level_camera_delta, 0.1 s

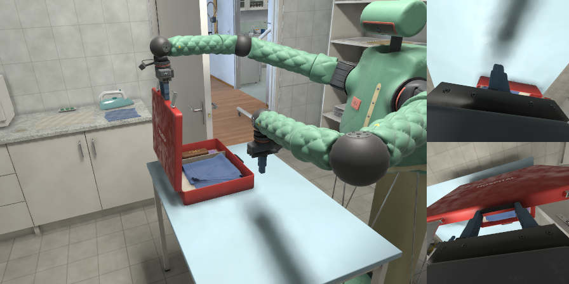R -232 365 1348, -1 100 0, -36 0 93, 70. L 165 605 1064, 0 100 0, -93 0 -36, 0. Base. Camera 808, -2 41 91, 100 4 0

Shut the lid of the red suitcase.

R503501502500500499490 L500500500500500500501 B500500500
